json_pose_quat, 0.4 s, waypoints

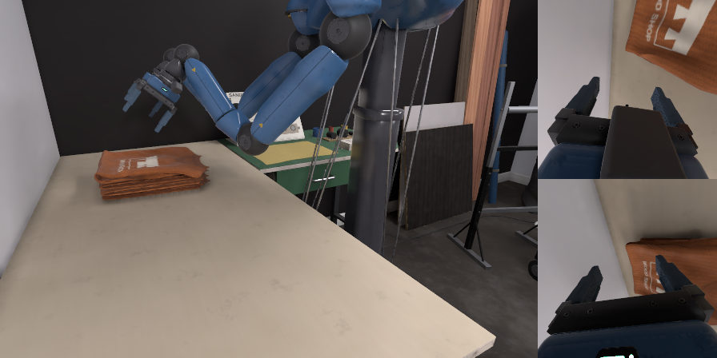R 697 -306 1059, 62 19 -76, -73 -22 -65, 94. L 609 -11 1059, 62 19 -76, -73 -22 -65, 94. Base. Camera 334 958 1214, -10 -93 -35, -99 11 0
{"right": {"position": [0.697, -0.306, 1.059], "rotation": [0.276, -0.754, 0.559, -0.206], "gripper": 0.094}, "left": {"position": [0.609, -0.011, 1.059], "rotation": [0.277, -0.755, 0.558, -0.203], "gripper": 0.094}, "base": [0.000, 0.000, 0.000]}

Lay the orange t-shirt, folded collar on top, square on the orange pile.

{"right": {"position": [0.697, -0.307, 1.154]}, "left": {"position": [0.608, -0.012, 1.153]}}
